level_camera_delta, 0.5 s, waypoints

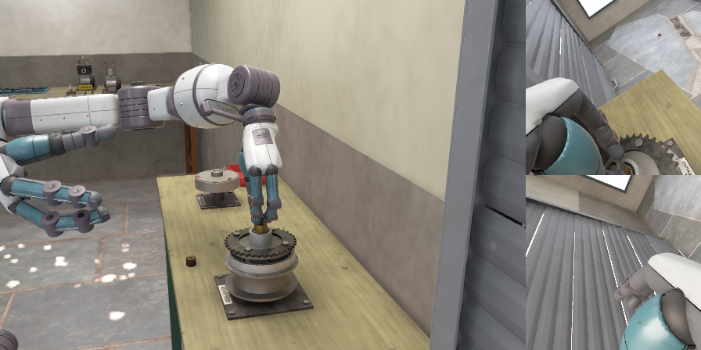R -212 182 631, 99 -11 7, 10 41 -91, 119, tips 21 -14 152, 30 130 154, 6 130 155. L -11 362 933, -1 100 1, -27 -1 96, 13, tips 22 -39 153, 29 -72 154, 6 -74 154. Base. Camera 541, 0 30 96, 100 1 0

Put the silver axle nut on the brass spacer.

R501500500t500500500i500500500m500500500 L501500499500510501504t499502499i500498500m500497500 B500500500
